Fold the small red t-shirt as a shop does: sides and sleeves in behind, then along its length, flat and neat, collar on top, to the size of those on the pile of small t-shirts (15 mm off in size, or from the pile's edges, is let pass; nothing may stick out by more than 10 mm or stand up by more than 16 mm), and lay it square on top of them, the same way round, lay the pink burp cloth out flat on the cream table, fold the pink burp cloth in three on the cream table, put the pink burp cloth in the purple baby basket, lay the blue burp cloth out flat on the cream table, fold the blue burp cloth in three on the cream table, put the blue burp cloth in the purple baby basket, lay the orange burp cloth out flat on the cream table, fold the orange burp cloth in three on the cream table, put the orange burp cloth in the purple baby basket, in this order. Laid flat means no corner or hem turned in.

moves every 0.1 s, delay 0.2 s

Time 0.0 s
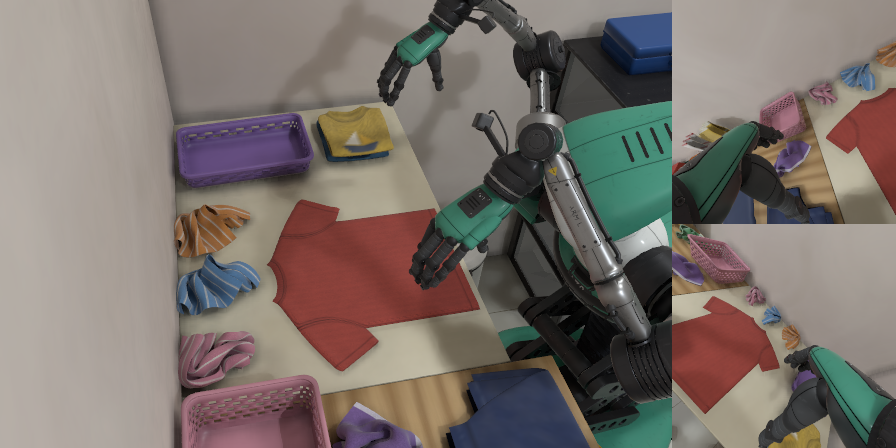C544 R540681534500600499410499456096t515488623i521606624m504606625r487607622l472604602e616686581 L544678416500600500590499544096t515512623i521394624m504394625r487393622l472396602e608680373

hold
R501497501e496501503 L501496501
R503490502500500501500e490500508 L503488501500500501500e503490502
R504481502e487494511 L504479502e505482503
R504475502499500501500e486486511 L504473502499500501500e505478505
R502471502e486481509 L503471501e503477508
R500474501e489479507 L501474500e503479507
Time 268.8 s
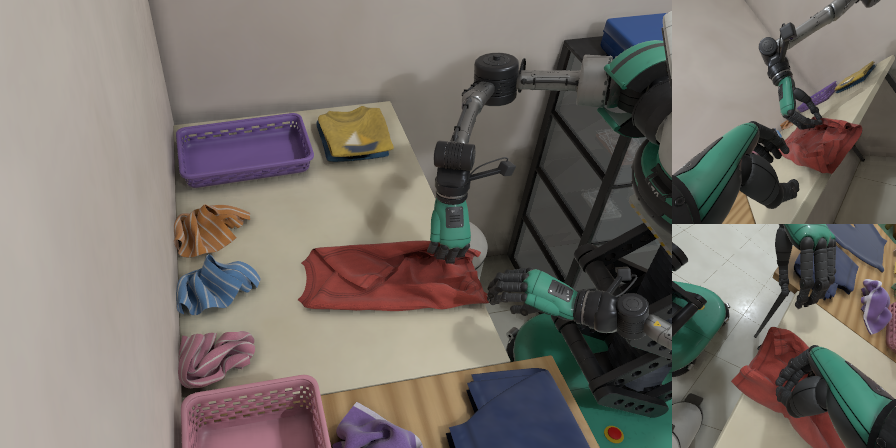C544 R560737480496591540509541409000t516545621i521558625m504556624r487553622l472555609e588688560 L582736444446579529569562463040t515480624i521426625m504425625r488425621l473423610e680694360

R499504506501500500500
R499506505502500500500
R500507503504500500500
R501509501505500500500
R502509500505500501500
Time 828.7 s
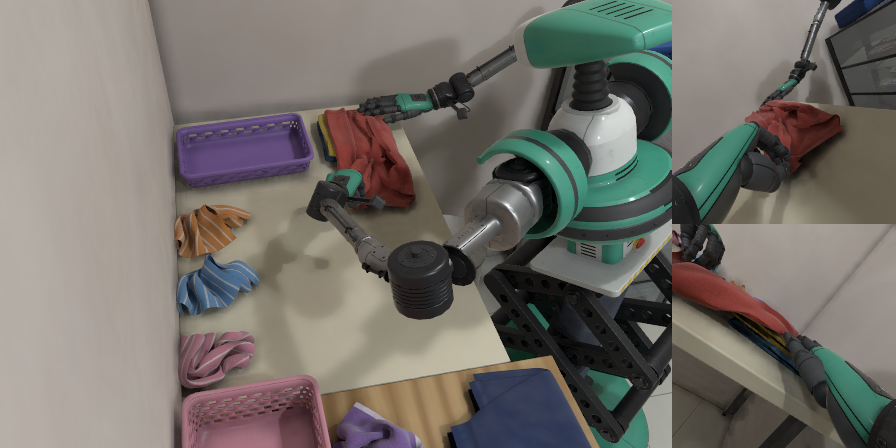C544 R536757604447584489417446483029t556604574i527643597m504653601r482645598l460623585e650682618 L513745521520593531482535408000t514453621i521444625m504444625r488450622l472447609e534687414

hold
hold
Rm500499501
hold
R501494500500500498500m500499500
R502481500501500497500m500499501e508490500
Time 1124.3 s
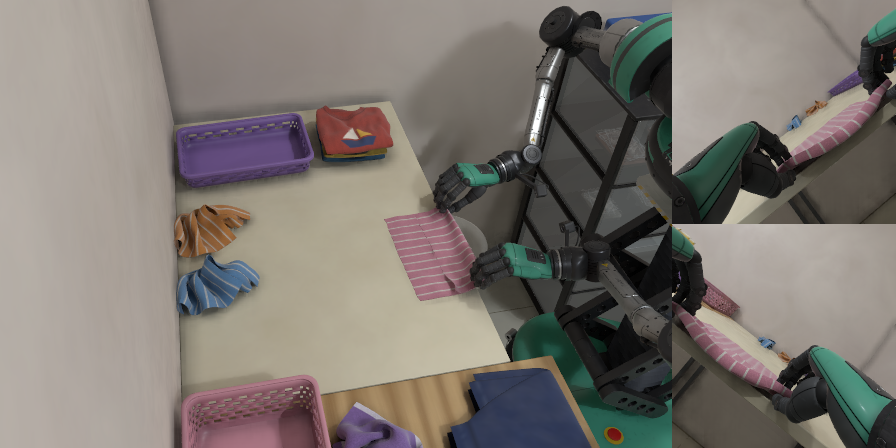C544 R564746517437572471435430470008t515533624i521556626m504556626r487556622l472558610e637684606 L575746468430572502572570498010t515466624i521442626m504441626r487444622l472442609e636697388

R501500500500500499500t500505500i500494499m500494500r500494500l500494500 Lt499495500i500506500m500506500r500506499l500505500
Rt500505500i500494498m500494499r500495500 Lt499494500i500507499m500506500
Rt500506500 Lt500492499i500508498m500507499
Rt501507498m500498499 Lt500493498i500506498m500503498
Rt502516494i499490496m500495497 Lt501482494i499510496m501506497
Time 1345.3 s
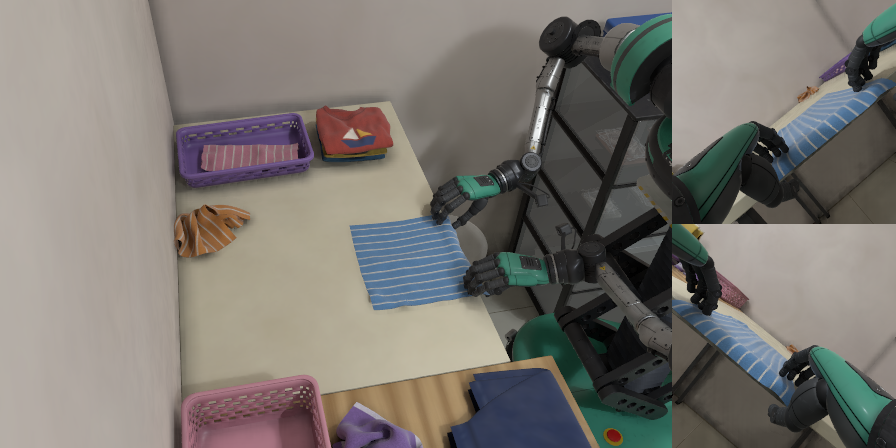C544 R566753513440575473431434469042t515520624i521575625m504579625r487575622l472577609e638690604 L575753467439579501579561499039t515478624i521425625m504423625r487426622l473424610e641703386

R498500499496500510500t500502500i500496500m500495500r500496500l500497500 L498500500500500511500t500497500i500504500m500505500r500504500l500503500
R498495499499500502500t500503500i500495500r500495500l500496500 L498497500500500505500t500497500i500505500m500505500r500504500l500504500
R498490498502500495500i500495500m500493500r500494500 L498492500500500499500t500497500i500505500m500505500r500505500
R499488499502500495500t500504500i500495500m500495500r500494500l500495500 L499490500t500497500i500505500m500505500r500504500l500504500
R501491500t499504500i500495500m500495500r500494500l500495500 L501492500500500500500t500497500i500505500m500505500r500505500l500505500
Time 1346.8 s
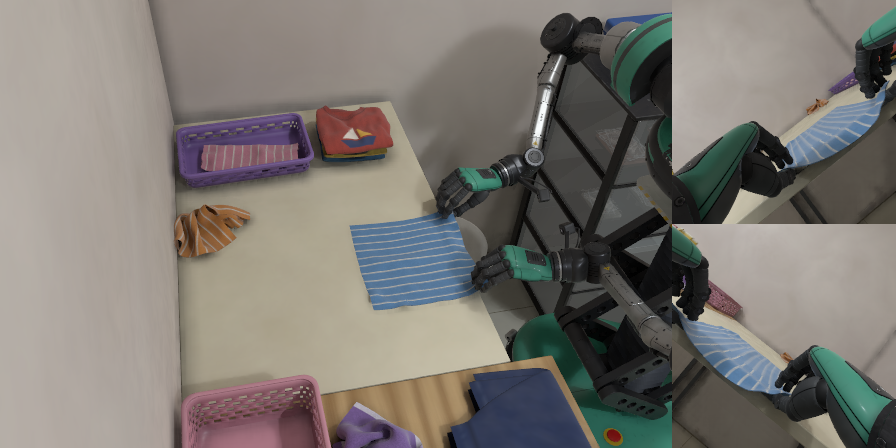C544 R565746512437573471434431470005t515535624i521555626m504556626r487553622l472556610e638688604 L574747467431572501572569499005t516464624i521446626m504444625r487445622l472445610e641703385

Rt500505500i500494499m500494500 Lt500495500i500505498m500505500r500505500
Rt500507499m500495499 Lt500493500m500506500
Rt500508499 Lt501491497i500506498m500503498
Rt501512496i499494498 Lt502482494i499511496m501506497
Rt502520492i498489496m501495497 Lt503474489i498516493m501508495
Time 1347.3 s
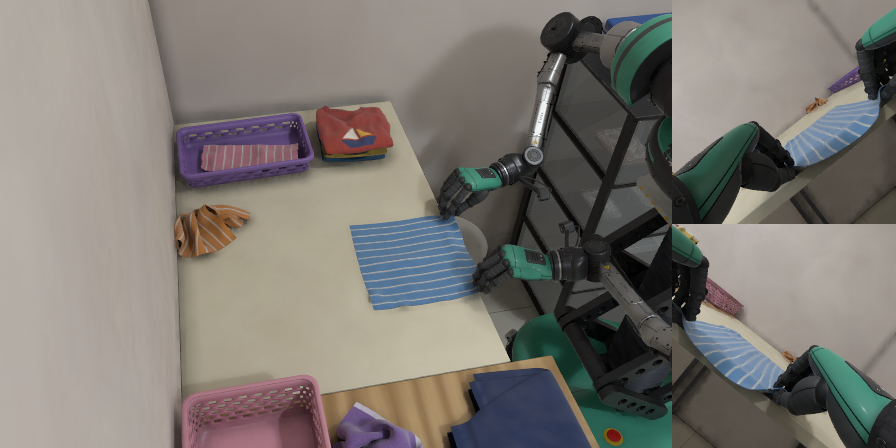C544 R565746513438573471433432469000t515538626i522551626m504549626r487547622l472549610e638687605 L574747467432573501573568499000t514463626i521449626m504449627r487453622l472451609e641703385

Rt503527488i498484493m501492495 Lt503473488
Rm501492496
Lt504473489i501516493
hold
Ri502485494
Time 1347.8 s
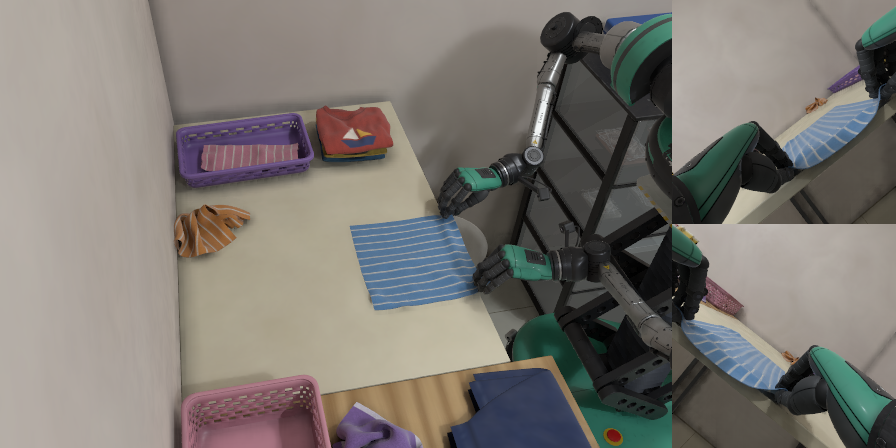C544 R565746513438573471433432469000t513539625i518551626m504548626r487546622l472549610e638687605 L574747467432573501573568499000t513463625i518450625m504450626r487453622l472451609e641703385

hold
hold
hold
R499497499502500496500 L499497500500500496500
R498494499503500492500 L498494500500500492500
R497492499503500491500 L497492499500501490500
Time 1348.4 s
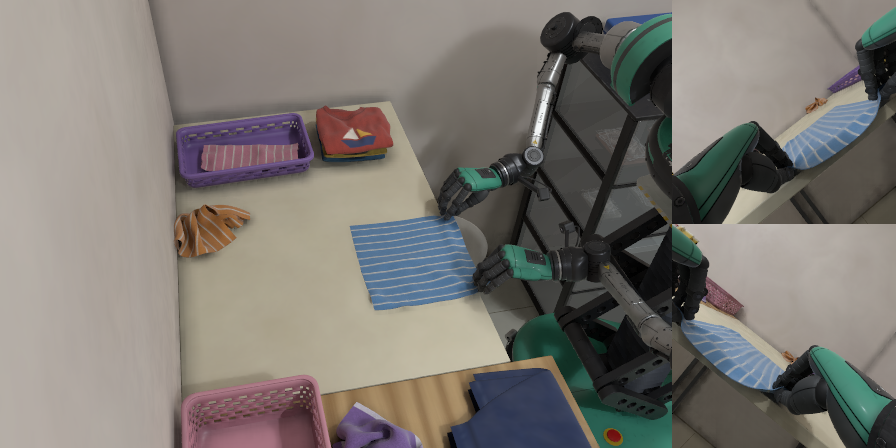C544 R565747513439574472433433469000t515540625i523550626m504549626r487546622l472549610e638687605 L575747467432574501574568499000t513463625i518450625m504450626r487453622l472451609e641703385

R496492500504500490500 L496491498500501489500
R496492499504499489500 L495491499500500489500
R496492499504500489500 L495491499500500489500e493487497
R495492499504500488500 L494491499501501488500e492485497
R493492499504500487500 L492491498502501486500
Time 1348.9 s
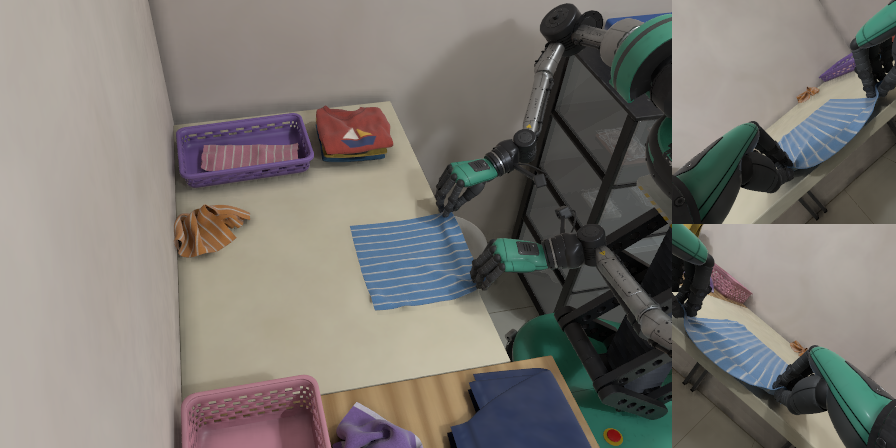C544 R564743512453585477422448464000t515540625i523550626m504549626r487546622l472549610e637683605 L573743466447585502585553498000t513463625i518450625m504450626r487453622l472451609e640699383

R491491498504499485500 L491491498502501485500
R490491498503499484500 L489490498502501484500
R489491498503499483500e484496494 L488491497502501483500
R488492498504500483500 L487492498502501483500
R487493497504500482500 L486493497502500483500
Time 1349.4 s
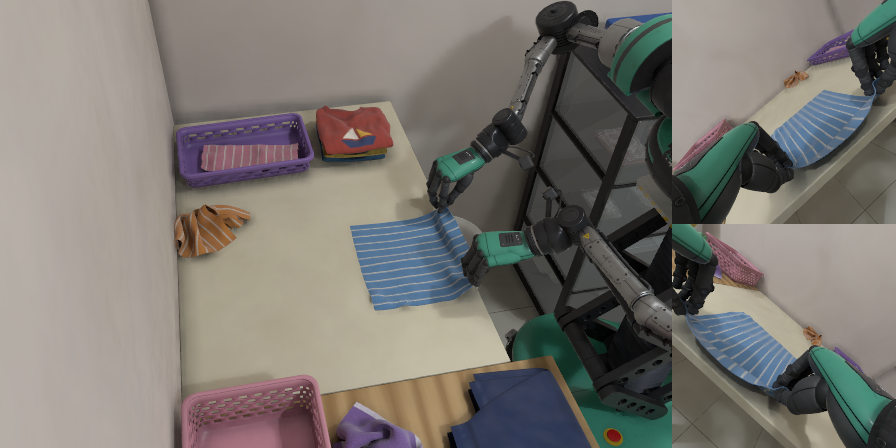C544 R560739512477596484413472460000t515541625i523550626m504549626r487546622l472549610e632680604 L569739466472596506596528498000t513463625i518450625m504450626r487453622l472451609e636691382

R486495496504500481500 L485494497502500482500
R485496496503499482500 L485496497503500481500e488486508
R485498496503499482500 L484497496503500482500
R485499497503500482500 L483498497503500483500
R486501496503501483500 L484501497503500484500
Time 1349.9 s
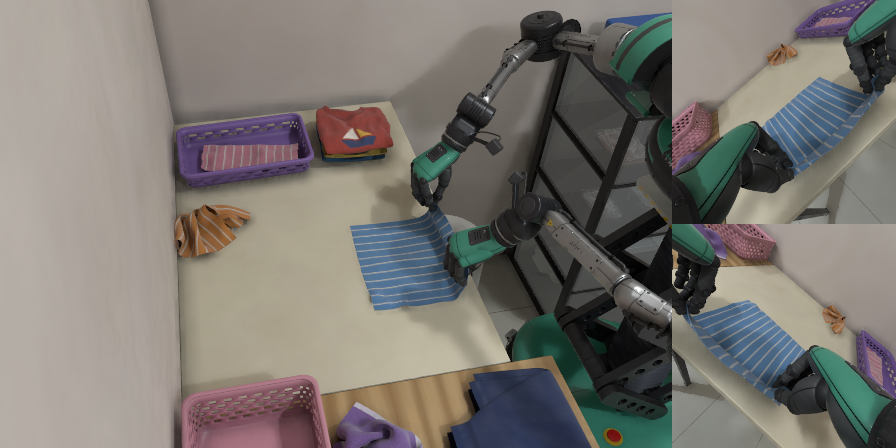C544 R553737510508599492409504458000t515541625i523550626m504549626r487546622l472549610e621682597 L562737464504599511600496498000t513463625i518450625m504450626r487453622l472451609e630684384

R486503497503501485500 L485503497503499485500
R486504497503501486500 L486504496502499485500
R487505497503501486500 L486505497502499486500
R488506497503501487500 L487506497502499488500
R489508498503501489500 L489508498501499489500
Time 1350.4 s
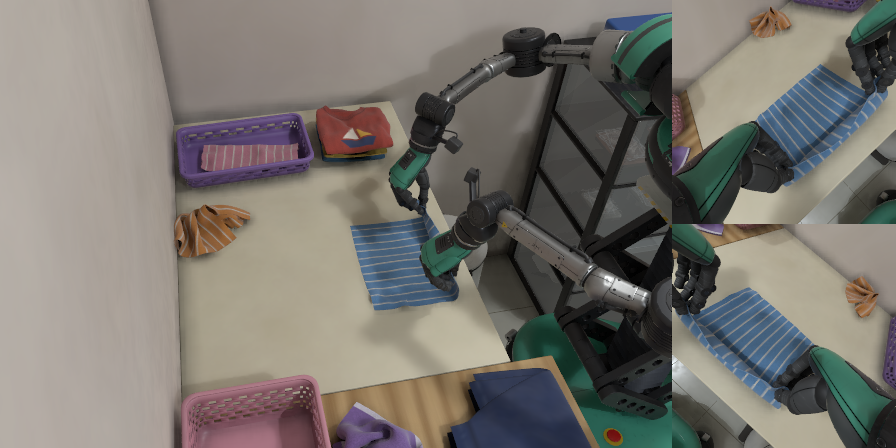C544 R546738509537593498414533461000t515541624i523550626m504549626r487546622l472549610e608686585 L555738462533593516594467498000t513463625i518450625m504450626r487453622l472451609e624682392

R490508498503500490500 L490508498501499489500
R491508498503500490500 L491508498501499490500
R493508498503501491500 L492508498501499491500
R495508498503501493500 L494507499500500493500
R496507499502500495500 L495507499500500494500
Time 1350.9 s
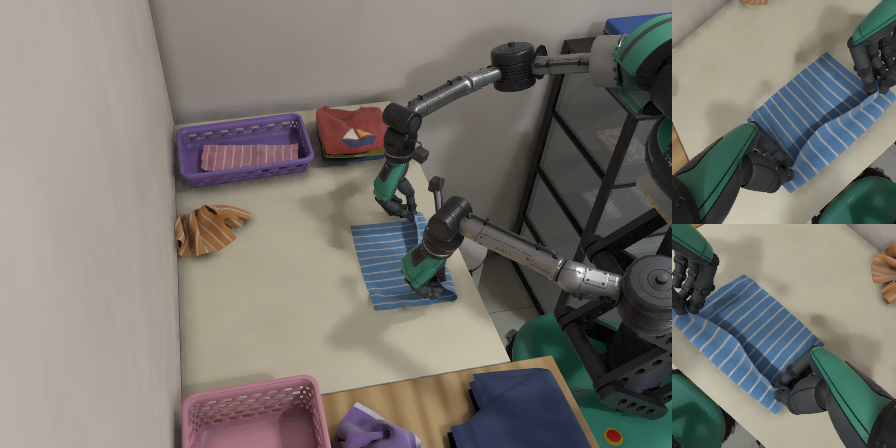C544 R541742508555583503423552464000t515541624i523550626m504549626r487546622l472549610e600687572 L550742461551584520586448498000t513463625i518450625m504450626r487453622l472451609e618683403

R496507499502500495500 L496506499499500494500
R497507499502500495500 L496506499499500495500
R498507499503500495500 L496506500499500495500
R498506499502500496500 L497506500500500495500
R499503499501500497500 L499504500
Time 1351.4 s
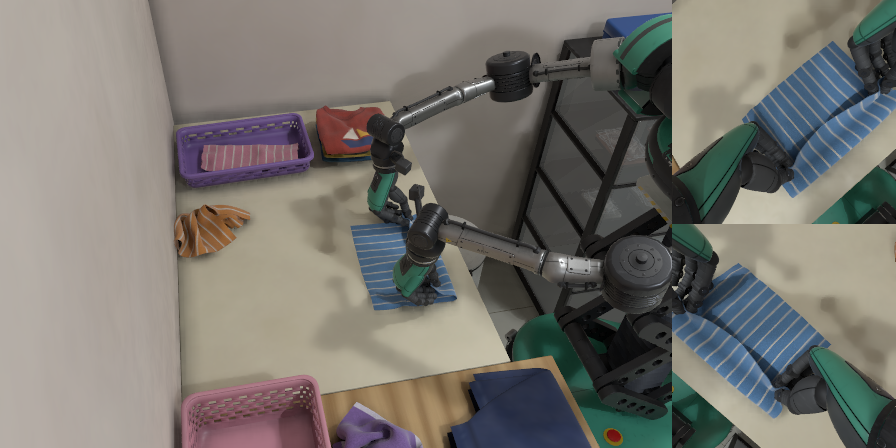C544 R539746507564577506429562467000t515541624i523551626m504549626r487546622l472549610e596688562 L548745461560577520579439498000t513463625i518450625m504450626r487453622l472451609e615683413

hold
hold
hold
hold
hold
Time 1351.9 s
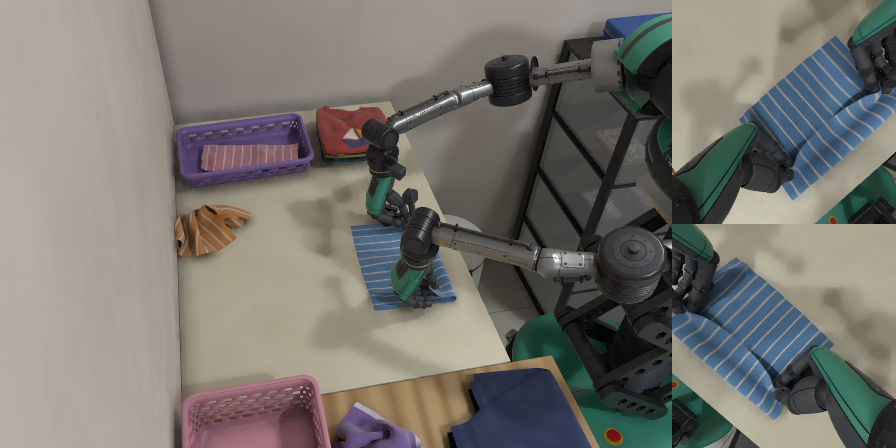C544 R539747507566574507431565468000t515542624i523551626m504549626r487546622l472549610e595688558 L548747461563575520577436498000t513463625i518450625m504450626r487453622l472451609e614683418

hold
R500500500
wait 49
R500499500 L500499500
L500498500
R500498500
R500498500 L500498500
R499498500
R499499500500500501500t503524490r500501500 L499499500500500501500
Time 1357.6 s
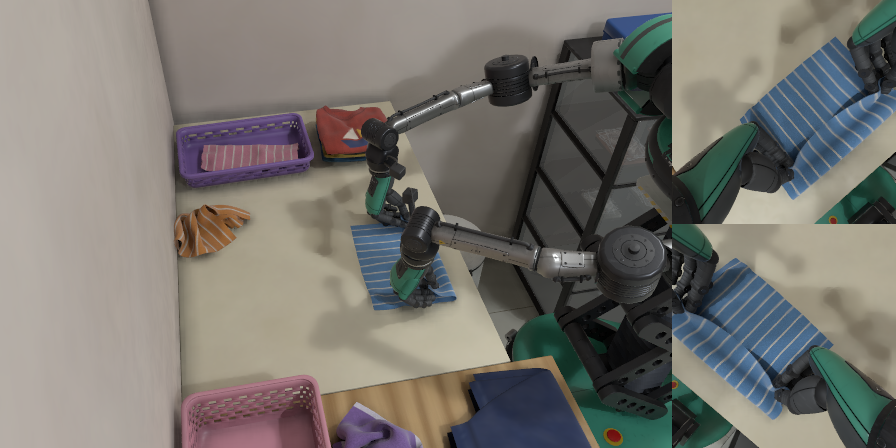C544 R539746507566575507431565468000t515542624i523551626m504549626r487546622l472549610e595688558 L548746461563575520577436498000t513463625i518450625m504450626r487453622l472451609e614683418

R499499500499499506500t502517493i497490496m500495497r500503500l500502500 L499499500499500506500t504479492i502510496m500504497r500497500l500497501
R499499500497499511500t501508497i497496498m500499498r500504500l500504500e508499523 L499499500499501511500t503488497i502504499m500500499r500495500l499496501
R499499500496499514500t500495500i499508501m500508500r501506498l500509500 L499499500499501514500t502501499i502492500m500492500r500489500l501491500e508500470
R499499500495499516500t501499500i498501499m501503499r500504500l500505500 L499499500499501516500t501498499i501494500m500496500r500494500l500495500
R499500499495500516500t501493500i499507499m501508499r500508500l499508500 L499500500499501517500t501504499i501490499m500491500r500492500l500493500
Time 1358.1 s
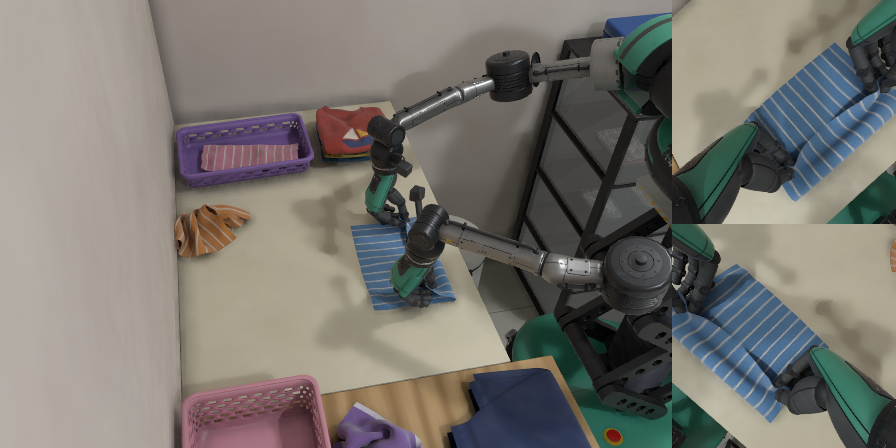C544 R538746507558581505425556465000t514542624i522552626m503550626r487550622l473552610e596688563 L547746461555582518583445498000t514462625i520449626m504449625r487450622l472448610e615683413

R499500499495500516500t501497500i499501499m500503499r500504501l500503500 L500500501499500516500t500502500i500496500m500498500r500498500l500496500
R498499499495499515500t500493500i500507500m500507500r500508500l500506500 L499499501500500515500t500507500i500494500m500493500r500493500l500494500
R498499500496499514500t500497500i500502500m500503500r500504500l501503500 L498499501500501514500t500504500i500498500m500497500r500497500l501495500
R498500499496500513500t500492500i500507500m500507500r500508500l501507500 L498500501499501513500t500508500i500493500m500492500r500492500l500492500
R498500498496500511500t500489500i500511500m500511500r500509500l500511500 L498500501499500512500t500512500i500489500m500489500r500491500l500491500
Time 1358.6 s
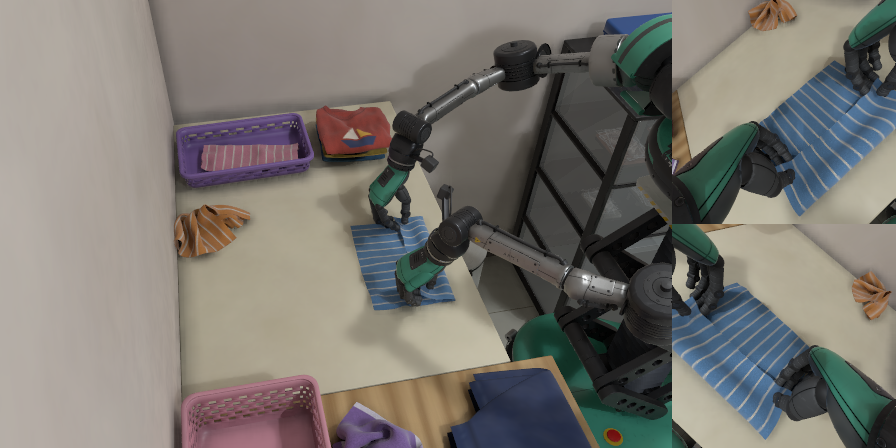C544 R536747506533594498413529460010t515535624i521559625m504559625r488559622l472561610e603689576 L545746461529595516596471498012t515466624i521439625m504440625r487439622l472439609e620684400

R499500499498500506500t500487500i500514500m500513500r500510500l500512500 Lt500512500i500488500m500488500r501490500l501489500
Rr500510500l500509500 L500500500500500502500r500491500l500491500
R500497500t500495500l500505499 L500498500r500495500
R500494500500500500500i500501500 L500494500
R500491500l500501500 L500491500
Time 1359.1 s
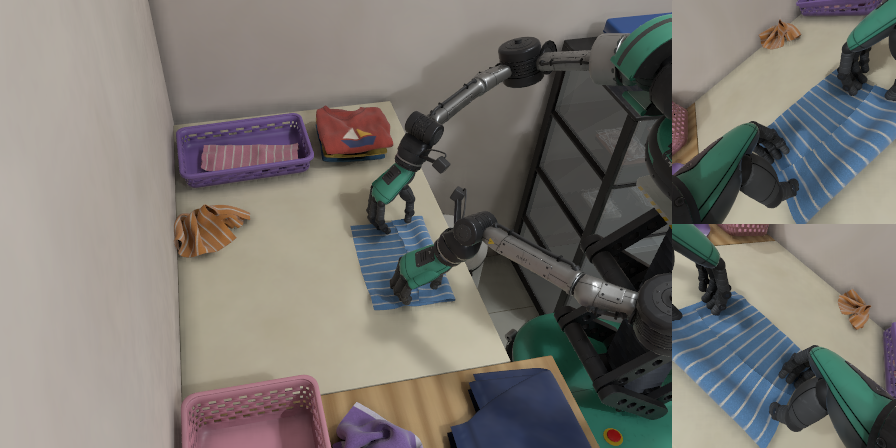C544 R535747505521598494410516459038t515521624i521574625m504574625r488573622l473575610e606690581 L544747461516598514599484498039t515480624i521426625m504426625r488426622l473424609e623685396

R500490500 L500490500e499492499
R499489500 L500489500
R499489500 L499489500
R499491500 L500491500
R499492500 L499492500
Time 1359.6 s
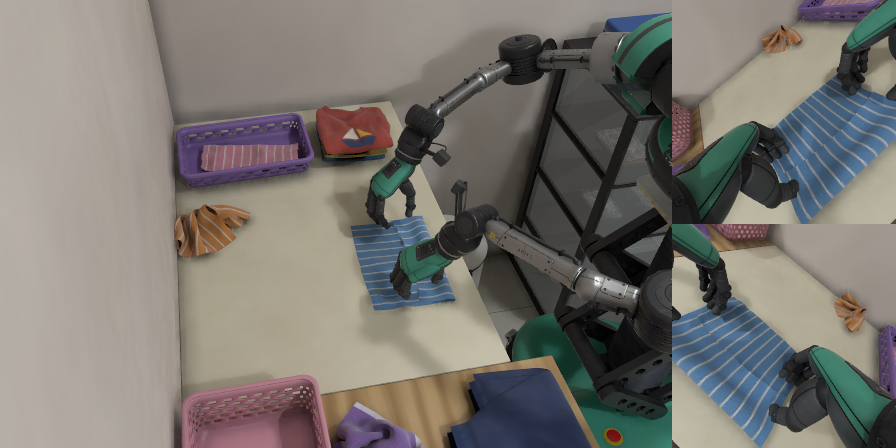C544 R535742505521598494410516459040t515519624i521574625m504574625r488575622l473577609e606688581 L543742461516598514599484498040t515481624i521426625m504425625r487425622l472423609e622682395

R500495500 L500495499
hold
L500499500
hold
R501500500t500499500i500501500m500501500r500501500l500501500 L501500500t500501500r500499500l500499500
R507500501501500501500 L507500501499500501500
R514500503502500502500t500498500m500502500r500501500l500502500 L514500501498500501500t500502500i500499500m500499500r500498500l500498500
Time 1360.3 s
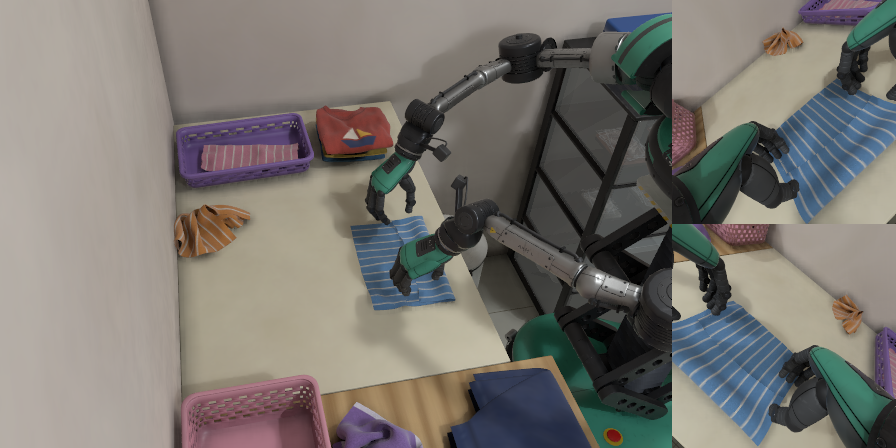C544 R535739505521598494410516459040t515519624i521574625m504574625r488575622l473577609e606687581 L543739461516598514599484498040t515481624i521426625m504425625r487425622l472423609e622681395

R517500504502499503500t500499500i500501500m500501500r500501500 L518500501497501501500
R518500504503499503500t500498500i500502500m500502500r500502500l500502500 L518501501496501501500t500502500i500498500m500498500r500498500l500498500
R517501504503500503500 L518503502496500501500i500498500
R516503504503500502500t500498500i500502500m500502500r500502500l500502500 L517504501496500502500t500502500i500497500m500498500r500498500l500498500
R515504503504499502500 L515505501496501502500i500498500
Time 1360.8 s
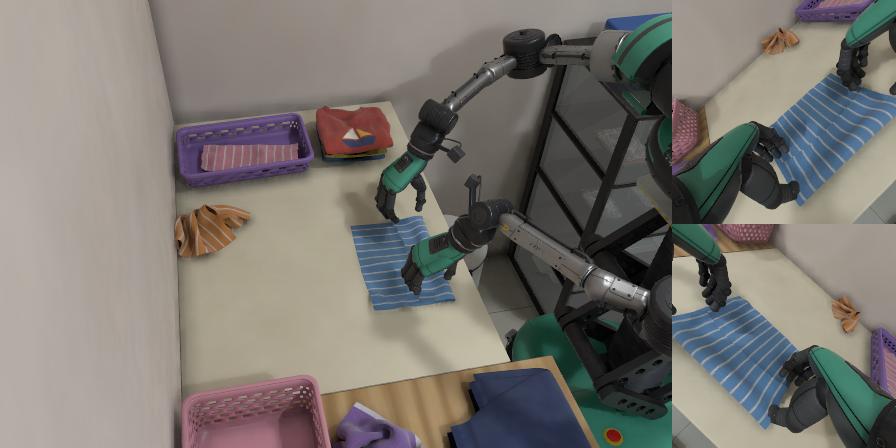C544 R541740507517599497410514459043t515518624i521576625m504576625r488576622l473579610e609686586 L550740461514598510599486498043t515482624i521424625m504424625r487423622l472421609e624681392

R513505502504499503500t500498500i500502500m500502500r500502500l500502500 L513506502496501501500t500502500i500498500m500498500r500498500l500498500
R509506501503499503500 L509507501495501501500
R505506501503499503500 L505507501496501501500
R502507500 L503508501498500501500e498499502
R501509500 L501510500499500500500
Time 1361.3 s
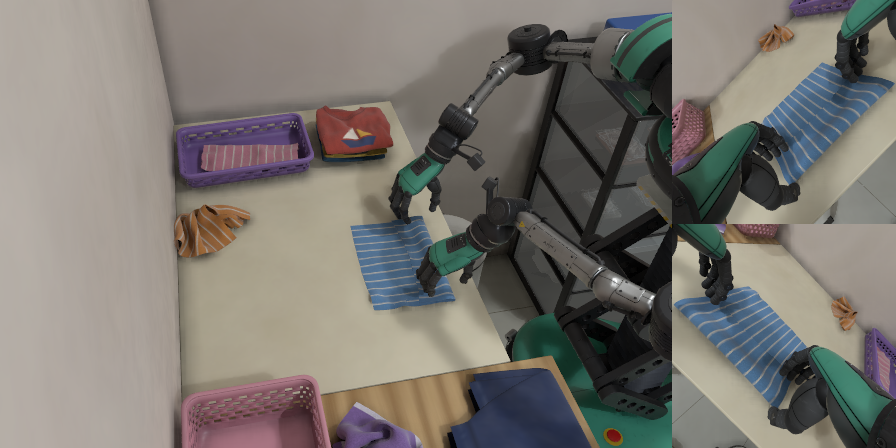C544 R548742509511599503410511458049t515515624i521579625m504579625r488579622l472581610e613686589 L557743462511599502599489498049t514485624i521421625m504421625r487421622l472419609e625682390

R500511500e499500499 L500511500
R500511500 L500511500
R500507500 L501507500
R501503500
Lm501499500
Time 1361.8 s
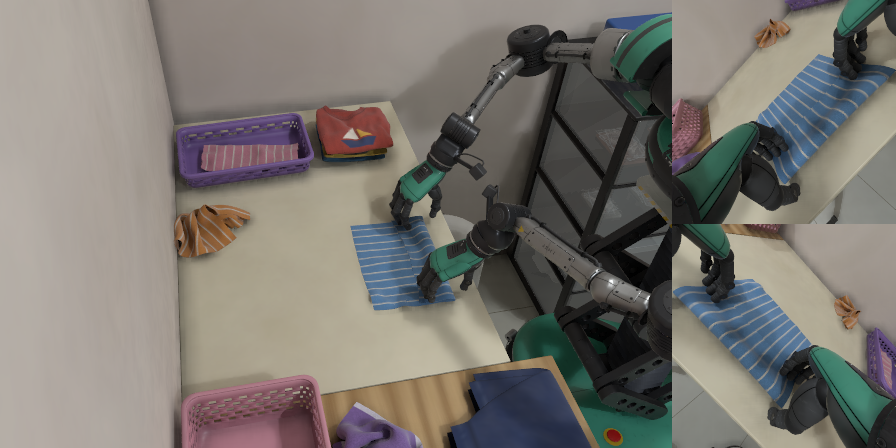C544 R548747509510599504410511458049t515515624i521579625m504579625r488579622l472582610e613687589 L557748462511599500599489498049t514485624i521421625m504421625r487421622l472418609e625683391

Rm500501501
Ri500501500
R504502501 L503501501
R507502501 L506501502m500499501
R509502502 L509501502
R510502502 L510501501
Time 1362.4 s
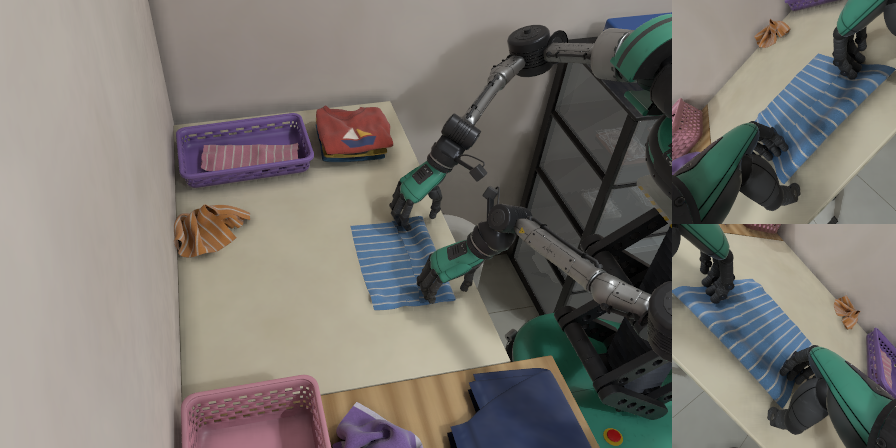C544 R549747509509600504410510458049t515515624i521579625m504579625r488579622l472582610e613687589 L558748462510599500599490498049t514485624i521421625m504421625r487421622l472418609e625683391

R510502502 L510501501
R511502503i500500501 L511502502
R512502503 L512502502
R512502503 L513502502
R513502502 L513502502m499500500
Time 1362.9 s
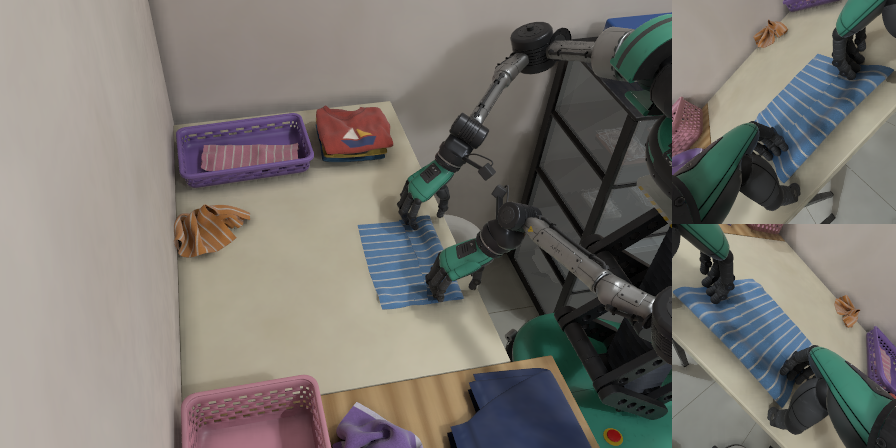C544 R553747510509600504410510458050t515515624i521580625m504580625r488579622l472582610e616686592 L562748463510600500599490498050t514485624i521421625m504420625r487421622l472418609e626684390

R513502502501500499500 L513502502
R513502503 L513502502
R513502503i501499499 L513502502m500500501
R512502503 L512502502
R511502502 L512502502
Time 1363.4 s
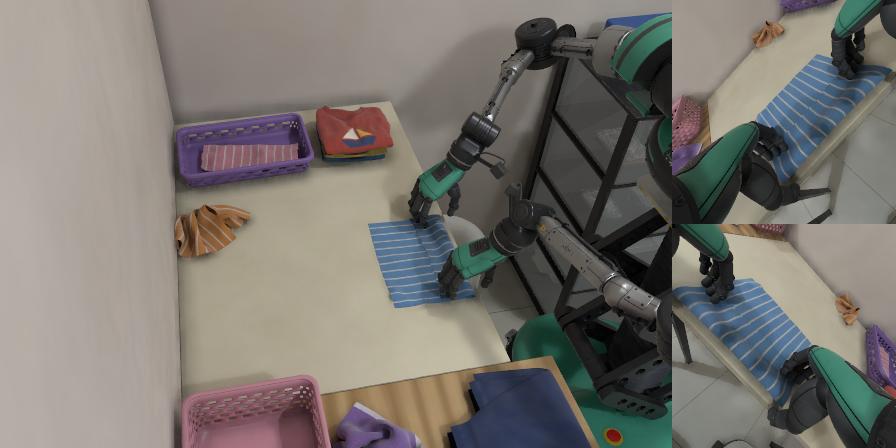C544 R559747511509600504410510458050t515515624i521580626m504580625r488579622l472582610e618685595 L569748464510600500600490498050t514485624i521421625m503420625r487421622l472418609e628685388

R510502502m500499500 L511502502e501498498
R510502502i499500500 L510502502
R509502502 L509502501
R508502502 L509502501
R506502501 Lm501501500
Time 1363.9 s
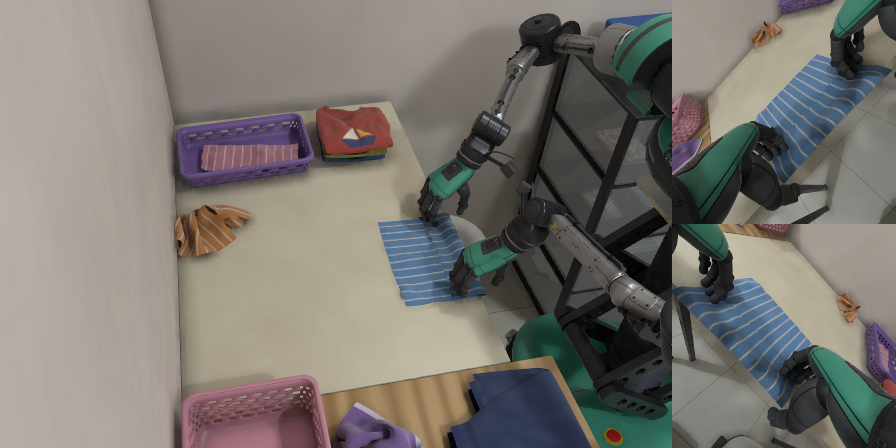C544 R565747512509600504410510458049t515515624i522579625m504579625r488579622l472582610e621684597 L574748466510600500600490498050t514485624i521421625m504420625r487421622l472418609e629685387

Rm500500501 L503502500
hold
hold
Rm500501501 Lm500500501
R501502501
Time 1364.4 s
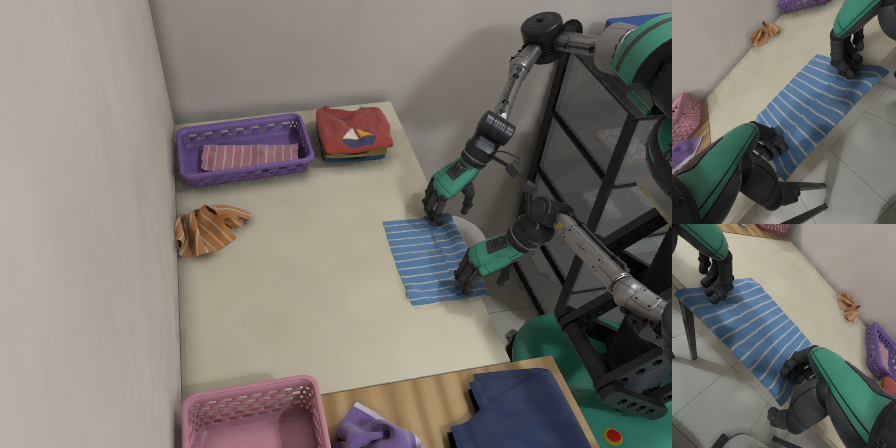C544 R567747513509600504410510458049t515515624i521579625m504579625r488579622l472582610e622684598 L576748466510600500600490498049t514485624i521421625m504421625r487421622l472418609e629685387

R501502501500500500500m500500501r500499500l500499500 L501502500500500500500r500502500l500502500
R501504501498500505500t501505500i500498500m500498500r500494500l500494500 L501503499500500505500t501495500i500502500m500501500r500506500l500506500
R502505502496500510500t500502500r500498500l500499500 L502505499500500510500t501498500m500502500r500502500l500501500
R503505503495501512500t501504500r500495500l500496500 L503505499500500513500t501496500r500504500l500504500
R503505502495500512500t500505500i500497500m500498500l500496500 L504505500501500513500t500501500r500498500l500498500
R503506501495500512500t500503500i500498500m500499500r500498500l500497500 L504505500501500513500
R502506502495500513500t500499500i501500500m500501500r500502500l500502500 L503506500501500513500t500502500r500497500e506508497
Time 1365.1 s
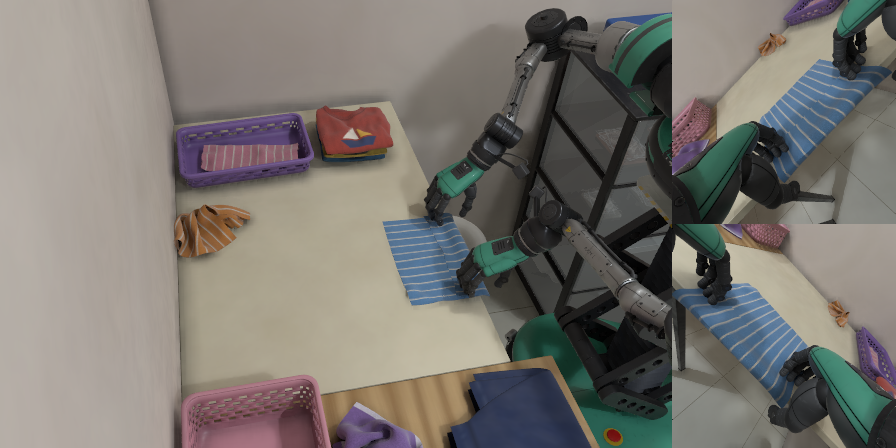C544 R567748513497600499409497458044t515518624i521577625m504577625r488576622l472578610e626683600 L576749466497600500600503498045t515482624i521422625m504423625r487424622l472422610e631687385

R502506502495500513500t500495500i500502500r500505500l500505500 L503506500500500513500e505508498
R502506502494500512500m500502500r500505500l500505500 L503506500500500513500t500501500i500499500m500499500r500499500l501499500e506509499
R502506501494500513500t500497500i500502500m500503501 L502506500501500514500e507511500
R502506501494500515500t500497500i500502500m500503501r500502500l500502500 L501506499501500515500t500501500r500499500l500499500
R502506501493500516500t500498500m500503501 L501506499501499515500
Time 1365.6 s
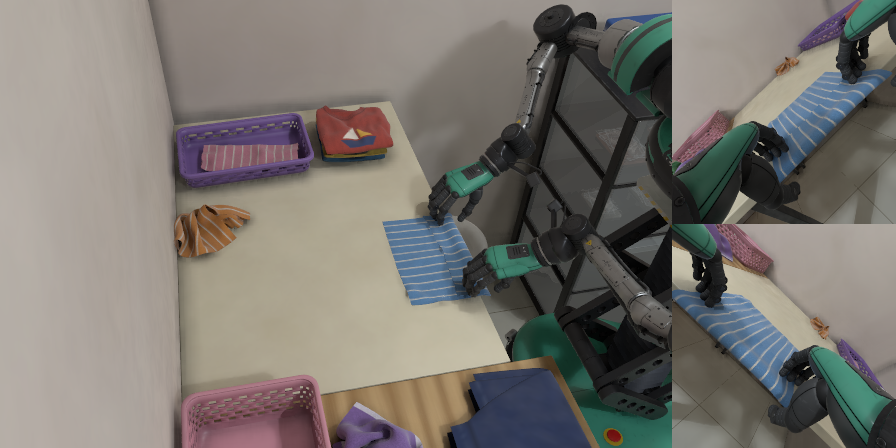C544 R567750513474596488413472460045t515517624i521577625m504577625r488578622l472580610e632682604 L577751466473596500596527498046t515484624i521423625m504422625r487422622l472420610e635692384

R501506501493500516500t500501500i500499500m500500501r500499500l500499500 L501505499501499515500t500499500i500502500m500501500r500501500l500501500
R500504500494499514500m500499500 L501504500500500514500t500495500r500505500l500505500
R499502499495499511500t500503500i500498500m500497500r500497500l500499500 L499502500500500512500t500498500r500502500l500501500
R498501499495500510500t500503500m500498499r500495500l500495500 L498501500501500511500t500497500i500502500r500505500l500505500e500505503
R499501499496500510500t500508499i500496500m500497499r500495500 L498501500501500511500t500491499i500505500m500503500
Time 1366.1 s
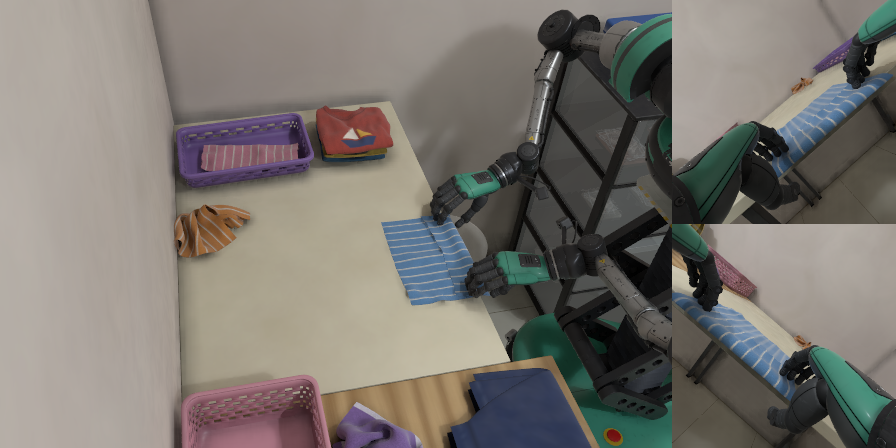C544 R567753513450584477424446465048t515516624i521578625m504579626r488578622l472580610e636686604 L577753466448585501585552498045t515483624i521423625m504422625r487423622l472421610e638698385

R499501500496500511500t500502500m500496500r500498500l500498499 L498501500500500511500t500498500i500503500m500504500r500502500l500502500
R498501500495500512500t500505500m500498500r500497500l500497500 L498501500500500512500t500496500i500503500m500501500r500503500l500502500
R499501499494500512500t500500501r500499500l500499500 L498501500500500513500t500501500m500501500r500501500l500501500
R499500499495500511500t500503500i500496500m500495500r500497500l500496500 L498501500501500512500t500497500i500504500m500504500r500503500l500504500
R498497499498500505500t500504500r500495500l500496500 L499498500501500507500i500504500r500504500l500504500
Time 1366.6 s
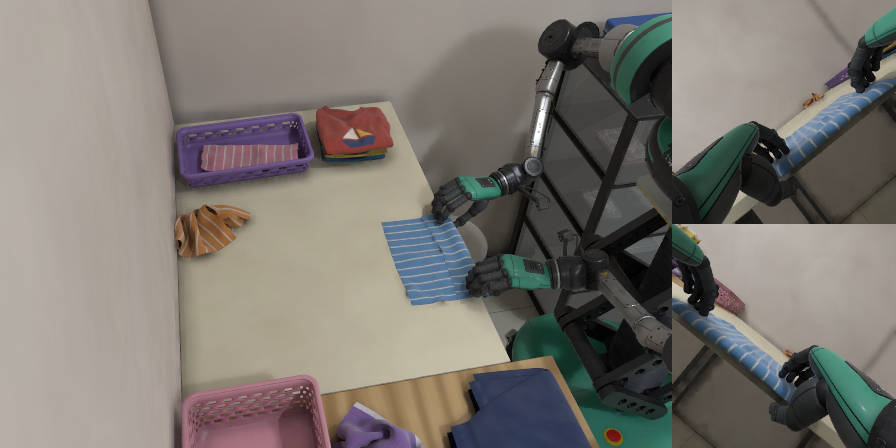C544 R566753512435571471436429470038t515521624i521574625m504575625r488573622l472576609e637692603 L575753466432573501573568499036t515477624i521427625m504426625r487428622l472425610e639702387

R498492498500500499500t500505500i500496500m500493500l500495500 L499493500500500502500i500504500m500506500r500506500l500504500
R499490499501500497500t500504500i500496500m500495500r500495500l500495500 L499491500t500497500i500504500l500505500
R500492500t500504500i500496500m500495500r500495500l500495500 L500492500i500504500m500504500r500504500l500505500
R499493500502500495500t500504500i500496500m500495500 L500493500500500495500t500497500i500504500m500504500e497492496
R499493500504500491500t500504500i500496500m500495500r500495500l500495500 L499492500500500491500t500497500i500504500m500504500r500504500l500504500
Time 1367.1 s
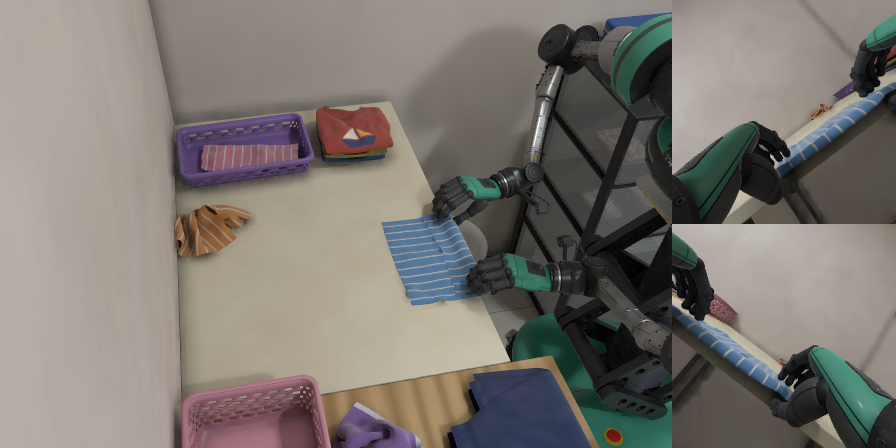C544 R565750512431565468441424473026t515527624i521569625m504568625r488567622l472569609e637693602 L574751466424565502565576499027t515474624i521433625m504432625r487434622l472431610e639703388

R500493500t500499500i500496500m500495500r500496500l500496500 L500493500500500493500t500497500i500505500m500504500r500504500l500504500
R501494500501500498500i500496500m500495500r500495500l501494500 L501495500t500494500i500505500m500504500r500506500l500506500
R502496500i500496500m500495500r500496500 L502497500t500497500i500505500m500504500
R501497500i500496500m500495500r500495500l500494500 L501497499t500497500i500505500m500504500r500506500l500505500
R501499501501500498500i500496500m500495500r500495500l500495500 L501499500500500498500t500497500i500505500m500504500r500506500l500506500
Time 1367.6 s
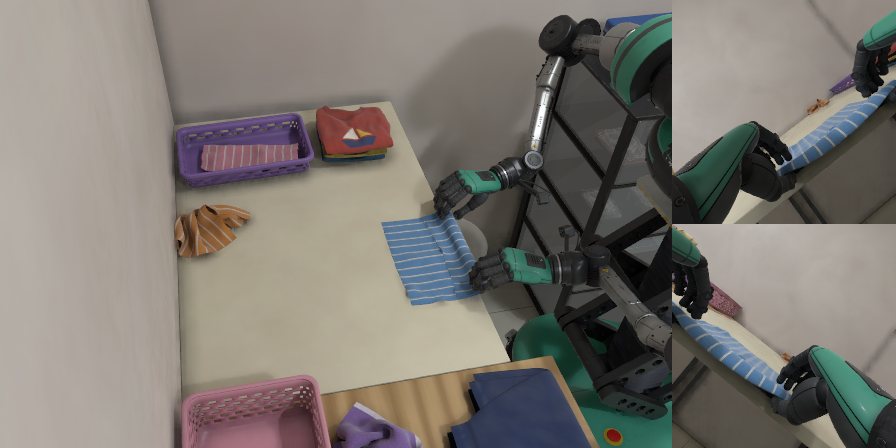C544 R565747512437572471435430470017t515528625i521562625m504560625r488560622l472562609e637688604 L574747466430571502571570499015t515469624i521440625m504438625r487440622l472439610e638700386

Ri500496500m500495500r500495500l500494500 L500500500500500497500t500496500i500505500m500504500r500506500l501506500
R500500500501500498500i500495500m500495500r500495500l500494500 Lt500496500i500505500m500504500r500506500l501507499
Ri500495500m500495500r500495500l500494500 L500499500t499496500i500506499m500504500r500506500
Ri500495500m500495500r500495500 Lt499496500i500506499m500504500l500504500
Ri500495500m500496500 Lt500495500m500505500
